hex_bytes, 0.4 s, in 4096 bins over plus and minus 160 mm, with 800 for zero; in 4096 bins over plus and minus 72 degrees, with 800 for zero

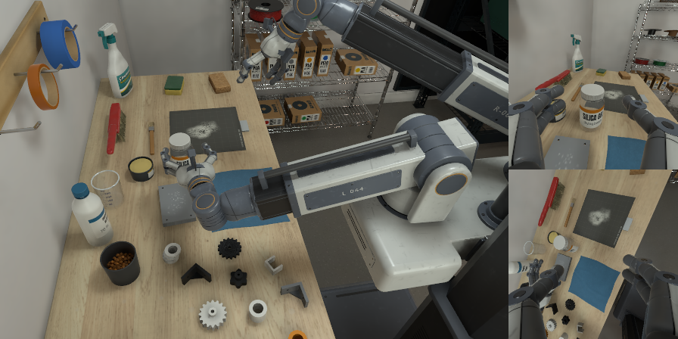R 28 507 857, -43 89 15, 78 28 56, 86, tips 0 -52 146, 12 51 146, -12 51 146. L -156 654 720, -35 14 93, 94 -1 35, 84, tips 0 52 145, 12 -50 147, -12 -50 147. Camera 817, 3 70 71, 100 -4 0

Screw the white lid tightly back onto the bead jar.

7FF7FF8008008008005058008008008008008008008008008438047B0800800800533800800800800800800800800800
